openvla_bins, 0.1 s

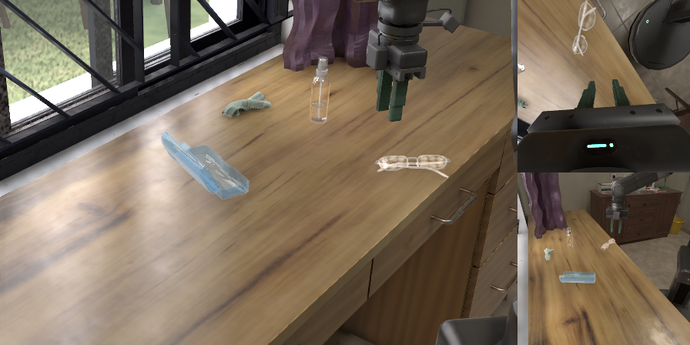R 215 -106 1422, -5 87 49, 36 47 -80, 31. Camera 768, 4 -87 -50

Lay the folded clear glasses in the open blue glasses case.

140 131 146 126 152 142 72
